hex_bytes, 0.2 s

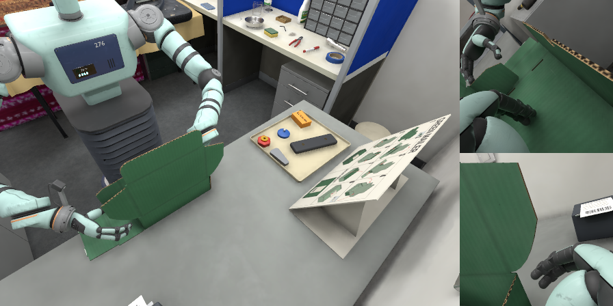R -268 598 286, 72 43 54, 61 -1 -79, 58, tips 9 1 103, 18 73 105, 3 72 105. L -146 651 431, -2 100 -2, 73 3 68, 81, tips 13 11 103, 18 -89 104, 4 -89 106. Base. Camera 1484, 2 75 66, 100 -3 0

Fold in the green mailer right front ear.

85E5FE75780E74A80152B8008008008008008008008008007FF7FC800800800800000800800800800800800800800800800800800
